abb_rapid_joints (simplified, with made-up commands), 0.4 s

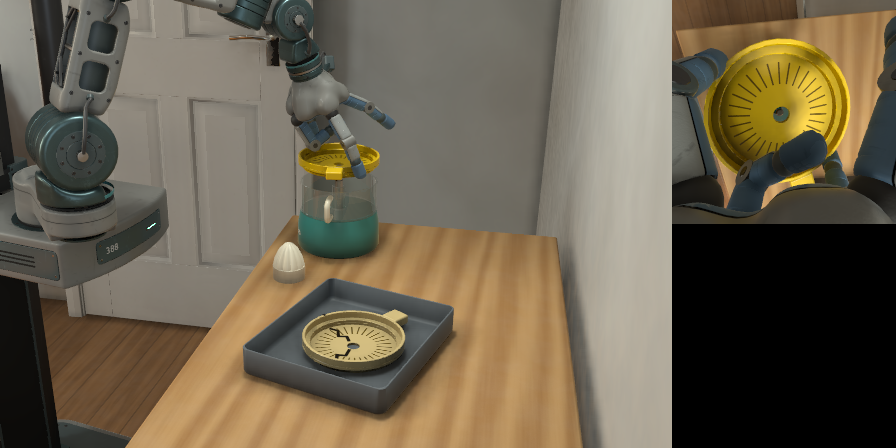R joints 38 -92 10 105 2 44 93, 468 254 172, 24 28 -93, 75 -66 0, 136, tips 0 -78 157, 113 0 147, 0 77 162, 24 0 99. Torso joints 540. Camera 981 -1012 583, -35 86 -37, 92 38 1
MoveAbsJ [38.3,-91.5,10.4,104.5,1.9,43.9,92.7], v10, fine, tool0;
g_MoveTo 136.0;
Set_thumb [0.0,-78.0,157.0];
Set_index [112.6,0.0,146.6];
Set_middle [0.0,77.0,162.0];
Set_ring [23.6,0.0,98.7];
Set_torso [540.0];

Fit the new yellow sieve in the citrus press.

MoveAbsJ [38.5,-91.7,11.2,105.6,1.9,42.0,92.7], v30, fine, tool0;
g_MoveTo 121.0;
Set_thumb [0.0,-57.5,158.6];
Set_index [112.7,0.0,147.2];
Set_middle [0.0,49.7,164.3];
Set_ring [23.7,0.0,98.4];
